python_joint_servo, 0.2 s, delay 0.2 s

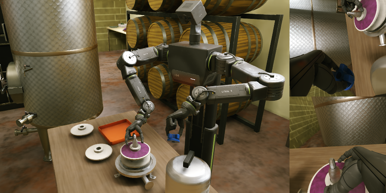R joints 93 7 -138 96 13 -58 -169, 571 30 168, 39 62 -68, 84 -54 -1, 43, tips 13 1 104, 13 78 105, 5 37 62, -8 34 56, -18 33 50. L joints 81 68 -92 118 36 -44 2, 569 263 303, 58 39 -71, -56 83 0, 14, tips 13 -19 104, 13 -54 105, 5 -38 53, -9 -36 47, -19 -35 43. Torso joints 926. Camera 1203 744 802, -65 -66 -38, -71 71 -1
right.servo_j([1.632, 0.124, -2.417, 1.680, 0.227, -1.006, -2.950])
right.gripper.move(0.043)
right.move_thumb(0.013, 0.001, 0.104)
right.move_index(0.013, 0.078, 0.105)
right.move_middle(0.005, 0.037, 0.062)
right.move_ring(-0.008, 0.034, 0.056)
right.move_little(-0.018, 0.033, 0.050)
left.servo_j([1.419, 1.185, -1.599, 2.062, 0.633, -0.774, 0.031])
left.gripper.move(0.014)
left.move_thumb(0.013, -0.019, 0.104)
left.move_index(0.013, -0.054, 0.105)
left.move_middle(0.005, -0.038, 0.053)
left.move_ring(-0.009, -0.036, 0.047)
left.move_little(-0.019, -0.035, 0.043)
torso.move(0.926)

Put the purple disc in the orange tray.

right.servo_j([1.561, 0.104, -2.433, 1.612, 0.181, -1.001, -2.926])
right.move_ring(-0.009, 0.034, 0.055)
right.move_little(-0.018, 0.032, 0.050)
left.gripper.move(0.000)
left.move_thumb(0.014, -0.035, 0.100)
left.move_index(0.015, -0.038, 0.100)
left.move_middle(0.005, -0.037, 0.053)
left.move_ring(-0.009, -0.035, 0.047)
left.move_little(-0.018, -0.036, 0.043)
